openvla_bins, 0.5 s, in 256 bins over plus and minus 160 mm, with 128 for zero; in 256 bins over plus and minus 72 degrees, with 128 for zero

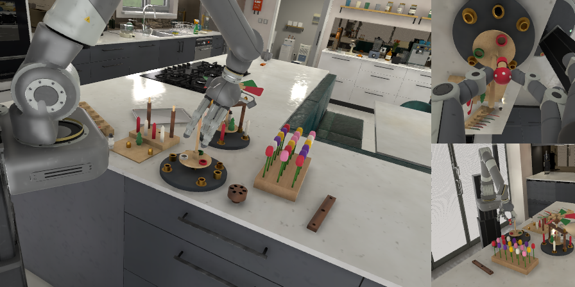R -22 -49 981, -38 81 44, -35 32 -88, 24, tips 0 -26 176, 30 96 176, 0 21 178, -30 95 176. Base. Camera 569, 14 -89 -43

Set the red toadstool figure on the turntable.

122 171 149 128 128 128 15 128 128 128 128 128 128 128 128 128 128 128 128 128 128 128
